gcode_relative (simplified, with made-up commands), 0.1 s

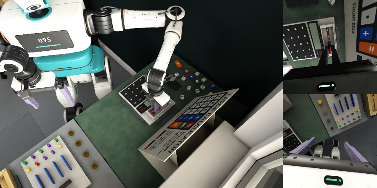R 373 8 254, 0 0 -100, 0 -100 0, 128. L 359 425 64, 0 0 -100, 82 57 0, 13. Base. Camera 781 333 905, -52 4 -85, 13 99 -3

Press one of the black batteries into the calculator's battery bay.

T2 G91 G1 X0.0 Y0.0 Z0.0 A0.0 B0.0 C0.0 S0.4
